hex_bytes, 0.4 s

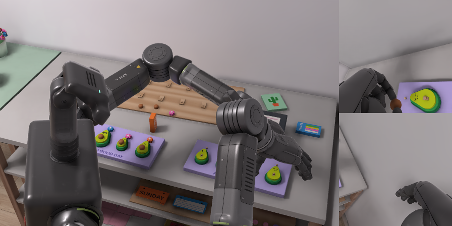R 215 707 643, 0 100 0, 98 0 21, 96, tips 15 -12 123, 21 106 124, 4 106 125, -13 107 122, -28 104 102. L 281 939 940, 0 100 0, -98 0 -21, 6, tips 18 -32 106, 18 -61 108, 7 -45 63, -10 -42 56, -22 -41 51. Base. Camera 1034, -2 63 77, 100 3 0

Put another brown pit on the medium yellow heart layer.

7F77FF8018008008000008008008008008008008008008008008008008008008009BB7D08F27F47F785AFFF800800800800800800800800800800800800800800800800800800
